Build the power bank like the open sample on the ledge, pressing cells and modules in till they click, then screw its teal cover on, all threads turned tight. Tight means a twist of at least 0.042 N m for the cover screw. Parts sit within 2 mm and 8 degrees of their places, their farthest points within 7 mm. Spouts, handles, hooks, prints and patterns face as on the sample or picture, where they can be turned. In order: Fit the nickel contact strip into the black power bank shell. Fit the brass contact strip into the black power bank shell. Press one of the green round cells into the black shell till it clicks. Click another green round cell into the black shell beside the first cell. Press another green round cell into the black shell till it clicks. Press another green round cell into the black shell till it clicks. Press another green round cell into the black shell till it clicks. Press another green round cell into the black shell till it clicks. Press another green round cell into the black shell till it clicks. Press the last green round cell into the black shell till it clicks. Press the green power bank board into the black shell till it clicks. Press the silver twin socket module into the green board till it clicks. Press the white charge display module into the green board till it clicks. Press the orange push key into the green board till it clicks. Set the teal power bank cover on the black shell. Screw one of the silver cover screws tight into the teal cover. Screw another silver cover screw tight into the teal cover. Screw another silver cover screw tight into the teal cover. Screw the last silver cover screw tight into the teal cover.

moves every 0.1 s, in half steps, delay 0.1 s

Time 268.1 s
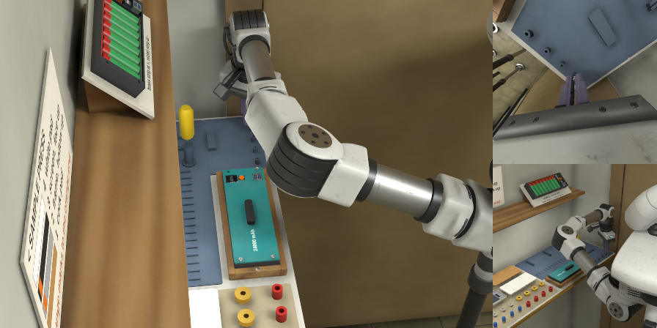C543 R500747551502600506408500540005e519687460

R499486494500498500500
R496492485500496500500
R489494464500492500500
R481490441500486500500
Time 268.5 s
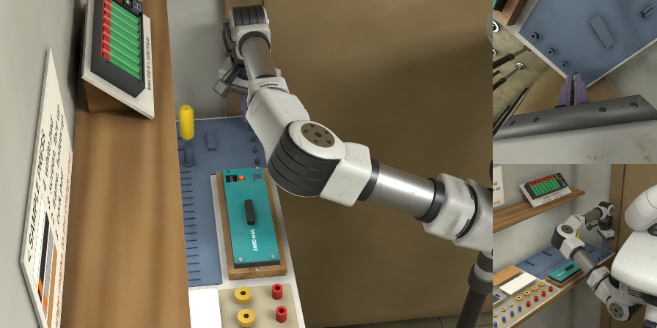C543 R499745548502600506407500537005e520686456

R474488420500482500500
R474488408500480498500
R472490404500478498500e507508414
R472490406498478500500e505524418
